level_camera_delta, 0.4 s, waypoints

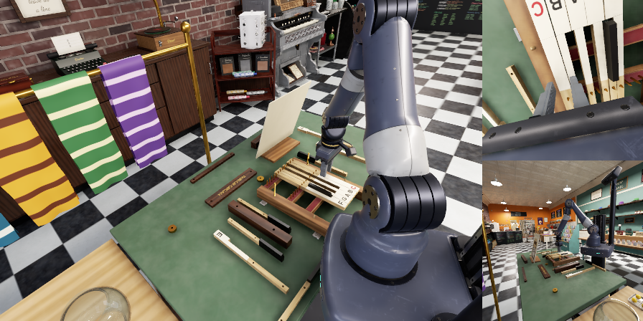R 275 635 725, 0 100 0, -68 0 -74, 27. Base. Camera 712, -4 61 79, 100 6 0

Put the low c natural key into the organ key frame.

R467450476500450500497 B500500500
